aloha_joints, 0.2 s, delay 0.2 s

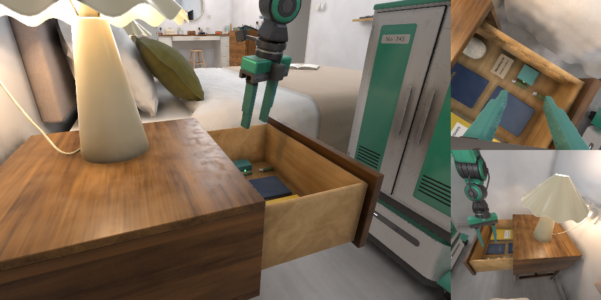R joints 9 60 9 120 20 -4 63, 734 -154 491, 6 -21 -97, -92 -39 2, 61. Camera 1023 436 693, -30 -86 -41, -94 33 -1
[0.153, 1.041, 0.157, 2.088, 0.344, -0.076, 1.100, 0.48]

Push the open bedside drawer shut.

[0.151, 1.027, 0.159, 2.093, 0.340, -0.063, 1.081, 0.48]
